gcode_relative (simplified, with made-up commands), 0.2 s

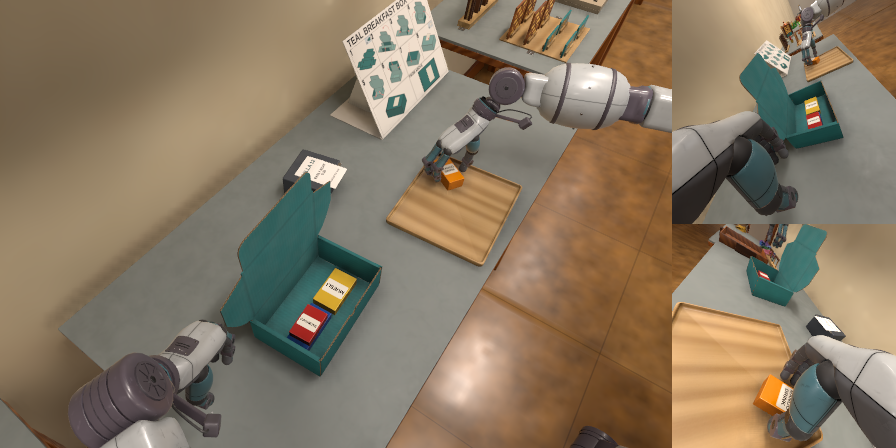R 760 -331 41, 0 1 -100, 42 91 1, 63, tips 22 16 154, 30 99 155, 6 100 155. L 710 460 176, 0 0 -100, -54 84 0, 49, tips 21 -24 153, 30 -93 155, 6 -93 155. Base. Camera 375 533 942, 42 -45 -79, -73 -68 1

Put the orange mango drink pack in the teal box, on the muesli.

T1 G91 G1 X0.3 Y-0.2 Z-0.7 A0.0 B0.0 C0.0 S56.5
T1 M100 (thumb) 0.0 1.2 0.0
T1 M100 (index) 0.1 -2.8 0.0
T1 M100 (middle) 0.0 -2.1 0.0
T2 G91 G1 X0.0 Y0.0 Z0.0 A0.0 B0.0 C0.0 S49.4
